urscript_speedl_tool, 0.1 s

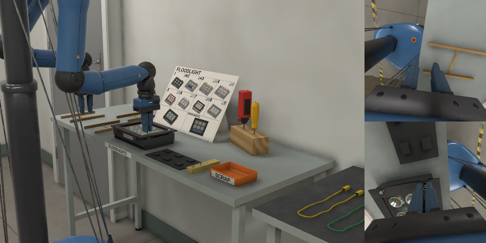R -136 469 1667, 0 100 0, -78 0 -63, 8. L -430 459 1932, 0 100 0, 78 0 63, 28. Base. Camera 557, 0 26 97, 100 0 0

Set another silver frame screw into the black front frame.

speedl(in_tool([0.006, -0.007, 0.033, 0.00, 0.00, 0.00]), a=5) # right
rq_move(255) # right
speedl(in_tool([0.000, 0.000, 0.000, 0.00, 0.00, 0.00]), a=5) # left
rq_move(178) # left
set_base([0.000, 0.000, 0.00])
